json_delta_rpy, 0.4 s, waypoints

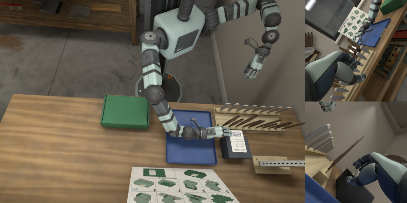R 656 -88 902, 43 72 -55, 29 47 84, 35, tips 12 15 104, 17 63 106, 3 63 105, -10 64 102. L 463 180 1007, 9 -10 -99, -64 76 -14, 30, tips 12 -18 104, 18 -61 105, 3 -61 105, -10 -62 102. Base. Camera 592 -562 1687, -32 27 -91, 51 85 7

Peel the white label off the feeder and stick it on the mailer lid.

{"right": {"position": {"x": 24.5, "y": 40.3, "z": -3.6}, "rotation": {"roll": 0.0, "pitch": 0.0, "yaw": -0.2}, "thumb": {"thumb_x": 0.1, "thumb_y": -0.4, "thumb_z": 0.1}, "index": {"index_x": 0.0, "index_y": 0.2, "index_z": 0.0}, "middle": {"middle_x": 0.0, "middle_y": -0.3, "middle_z": 0.2}, "ring": {"ring_x": 0.0, "ring_y": 0.2, "ring_z": 0.0}}, "left": {"position": {"x": 0.1, "y": 0.3, "z": -0.1}, "thumb": {"thumb_x": 0.1, "thumb_y": 0.3, "thumb_z": 0.1}, "index": {"index_x": 0.0, "index_y": 0.1, "index_z": -0.4}, "middle": {"middle_x": 0.0, "middle_y": -0.2, "middle_z": 0.0}, "ring": {"ring_x": 0.0, "ring_y": -0.3, "ring_z": 0.0}}, "base": {"forward": -0.1, "left": -0.1, "turn_left": 0.0}}
